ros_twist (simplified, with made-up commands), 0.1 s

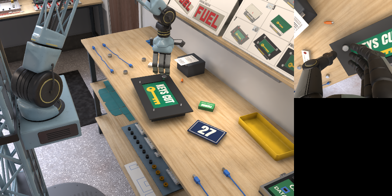R 654 208 112, 0 1 -100, -55 -83 -1, 36, tips 0 -31 176, 30 29 178, 0 29 178, -30 29 178. Camera 98 -1019 869, 29 77 -57, 93 -37 -2

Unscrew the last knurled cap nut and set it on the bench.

twist: {linear: {x: 0.001, y: -0.010, z: 0.000}, angular: {x: 0.00, y: 0.00, z: 0.00}}
gripper: {position: 0.036}
thumb: {thumb_x: 0.000, thumb_y: 0.000, thumb_z: 0.000}
index: {index_x: 0.000, index_y: 0.000, index_z: 0.000}
middle: {middle_x: 0.000, middle_y: 0.000, middle_z: 0.000}
ring: {ring_x: 0.000, ring_y: 0.000, ring_z: 0.000}
